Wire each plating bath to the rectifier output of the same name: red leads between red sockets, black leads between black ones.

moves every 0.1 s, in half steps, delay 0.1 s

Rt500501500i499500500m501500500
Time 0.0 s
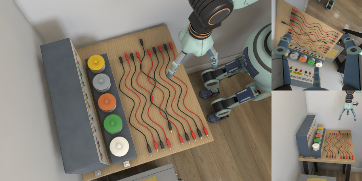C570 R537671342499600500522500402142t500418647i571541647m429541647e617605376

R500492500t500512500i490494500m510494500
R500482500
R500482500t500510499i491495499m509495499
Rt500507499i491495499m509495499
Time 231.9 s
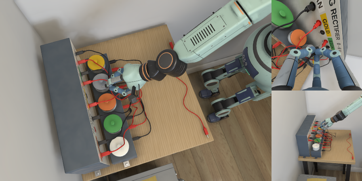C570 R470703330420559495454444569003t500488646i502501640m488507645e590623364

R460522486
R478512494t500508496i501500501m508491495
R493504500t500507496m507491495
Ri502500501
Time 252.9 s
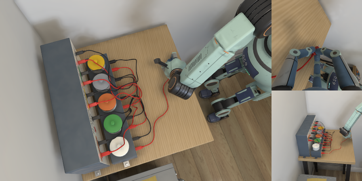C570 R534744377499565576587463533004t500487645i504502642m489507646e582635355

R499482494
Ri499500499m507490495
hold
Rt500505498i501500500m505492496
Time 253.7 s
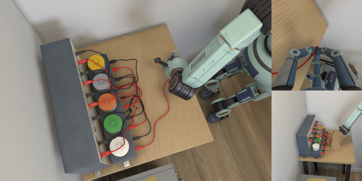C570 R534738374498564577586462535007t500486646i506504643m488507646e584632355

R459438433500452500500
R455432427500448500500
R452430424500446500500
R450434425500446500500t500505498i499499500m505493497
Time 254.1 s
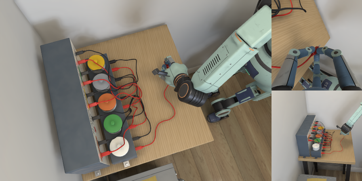C570 R525726361473564572570462560007t500486646i507504643m488507646e592626354

R451438427500446500500t500506497i497498499m506492495
R450444425498444501500t500507497i496498498m508491495
R447452424498444501500t500509496i495497497m509490493
R445460425500446500500i495497497m510489493
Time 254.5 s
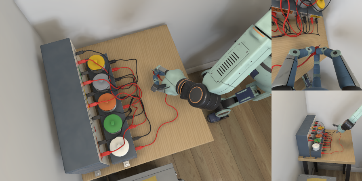C570 R514712344447564555541462583005t500486645i504503642m489507646e599620355

R444468426500446500500t500511495i495497497m511488492
R443476425498444501500
R440482424498444501500i497498498
R441490426498446501500t500511494m512488491
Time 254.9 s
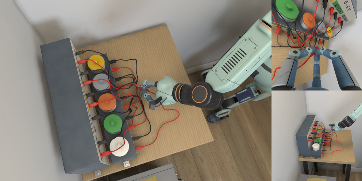C570 R501704327430564530504462592003t500487646i502501641m489506646e601618356

R438496425498446501500
R436498426498444501500
R437500428497446499500
R440502435497454499500
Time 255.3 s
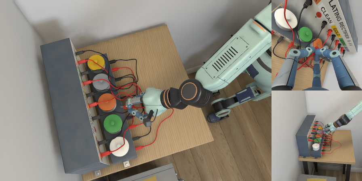C570 R488703309423564500468461586003t500487645i502501641m489507646e597621356

R443510452498468501500
R446518466498482501500
R449524479
R463520489500498500500t500509495i500499500m509489493
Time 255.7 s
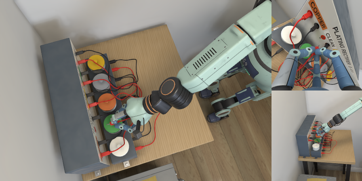C570 R476704297426564481447462576003t500487645i502501641m489507646e589629353

R484510496t500508496i502500501m508490494
Rt500507496i503501501m507491494
R499500503498500501500m507491495
hold
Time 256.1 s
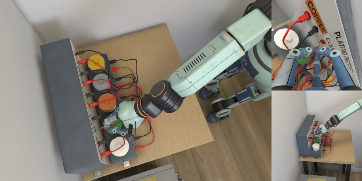C570 R471707296426564480446462575004t500487645i503501641m489507646e585634351

R500500500t500505498i502502502m504494498
Rm504494497
hold
hold
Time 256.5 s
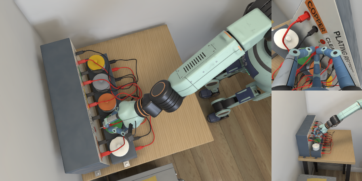C570 R471707296426564480447462575007t500487645i506503643m488507646e585634352

R492498498501498497500
R484496496
R484498496
R486500496
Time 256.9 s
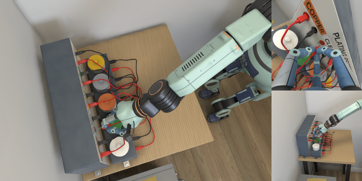C570 R469706295427565479445462575007t500486645i506504643m488507646e584635351

R486500496
R486498496
R492500498
hold
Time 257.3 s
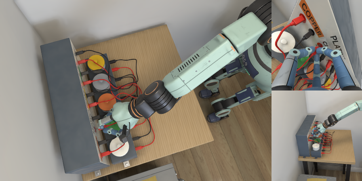C570 R466706295427565479445462575007t500486645i506504643m488507646e582637350

Rt500506497i499499499m506493496
Rt500507497i497498498m507492495
Rt500508496i496497497m509491494
Rt500509495i495497496m510490493
Rt500510495i495497497m511489493
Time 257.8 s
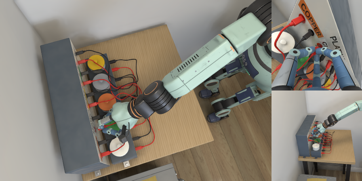C570 R466706294427565479445462575004t500487645i503502641m488507646e582638350

Rt500509496i498499499m509490494
Ri498499499m510490493
R494502497t500515492i491495494m517486488
R486502496t500518490i488493491m520484485
R486504496501500502500
R487504498
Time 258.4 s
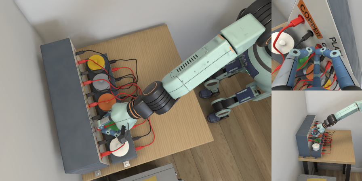C570 R465706294427565479445462575003t500487645i502501640m489506645e581639350

R486504496i490494493m520485485
R485504497t500518489
R486506496
R486506496i492495494m521485484
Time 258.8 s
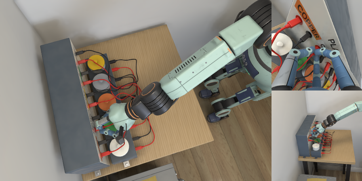C570 R464706294426564480446462575002t500487645i501500639m488506645e580640350

hold
Ri493496495
hold
hold
R495506499t500509495i496498498m511492493
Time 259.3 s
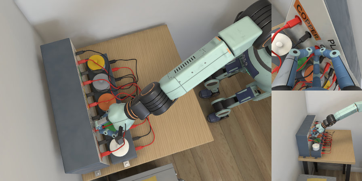C570 R463706294426565480446462575002t500487645i501500639m488506645e580641349

R500504500t500499500i499500500m501500500
R516498504t500498500i502501500m498501500
R537490511498500501500
R566476522499500503500
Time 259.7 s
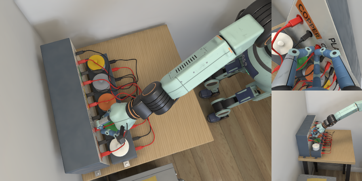C570 R466706294426564480446462575005t500485645i502501639m487508646e581639350

R583468533499500505500t500497500i505503502m497501500
R576478539498500508500t500486501i518511506m488507501
R560494544496500509500i520512506m488507501
R549502545496500509500t500490501i517510505m491506501
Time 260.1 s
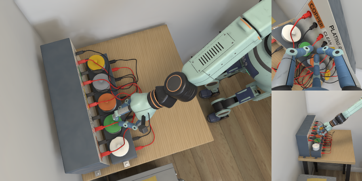C570 R481701302423560478448460575023t500477646i512507642m481510646e592624356

R546504547497500511500i510506503
R543508551498500513500m498502500
R540510553496498514500t500499500
R539512551495498515500
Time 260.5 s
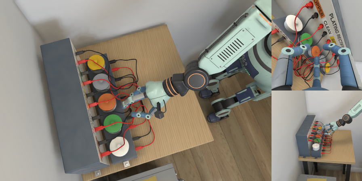C570 R491702312418552477451457576042t500471646i525514646m474515647e600617363

R538512554495498515500i501501500
R541512555496498516500
R531508542497500511500
R516504521499500505500
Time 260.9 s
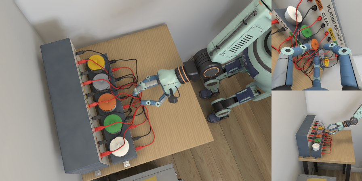C570 R499704324413542473455455577044t500470646i526515646m474515646e603613368

hold
hold
hold
hold
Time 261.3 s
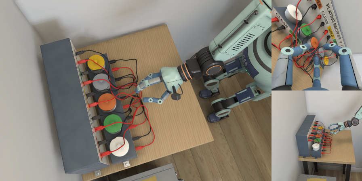C570 R500704325412540473456454577044t500470646i526515646m474515646e604612369

hold
hold
hold
hold
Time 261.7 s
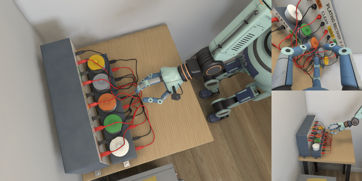C570 R500704325412540473456454577044t500470646i526515646m474515646e604612369

hold
hold
hold
hold
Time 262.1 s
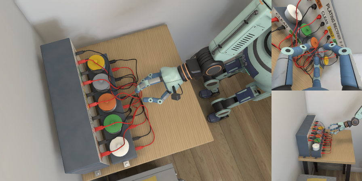C570 R500704325412540473456454577044t500470646i526515646m474515646e604612369

done
